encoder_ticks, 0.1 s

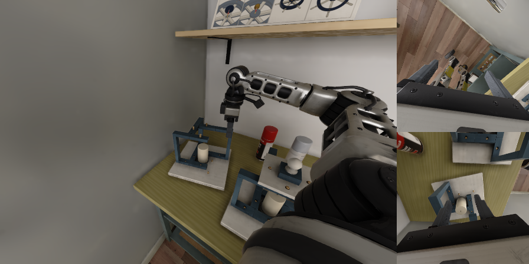R joints 100 84 -90 102 -87 99 -16, 375 -451 1069, 0 0 -100, -54 84 0, 53. L joints -18 133 23 136 -60 62 -86, 299 239 1077, 0 0 -100, 64 -77 0, 110. Torso joints 468. Base. Head -40 33. Camera 108 -57 1361, 64 -54 -55, -65 -76 0
3188,3008,1019,3203,1056,3179,1870,53,1843,3557,2305,3593,1360,2752,1064,110,468,0,0,2048,1591,2425

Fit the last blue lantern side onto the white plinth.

3189,3106,1035,3227,1047,3199,1791,53,1843,3557,2305,3593,1359,2752,1065,110,468,0,0,2048,1590,2425
